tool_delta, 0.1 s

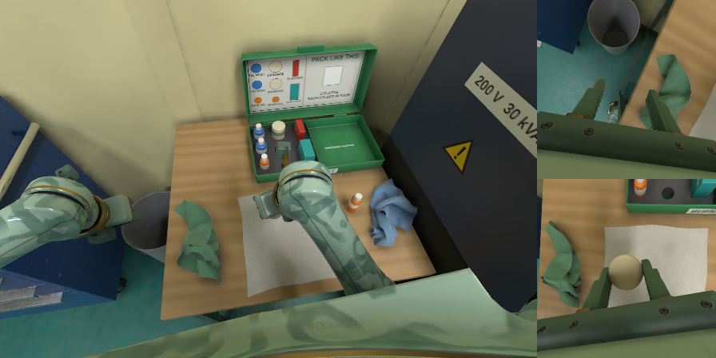R 13 489 271, -20 88 43, 91 1 41, 43. L -324 501 222, -13 94 33, 94 1 34, 60. Base. Head -11 56. Camera 660, 0 83 56, 100 0 0

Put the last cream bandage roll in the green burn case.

R524522516498500504496 L500500500 B500500500 E500500
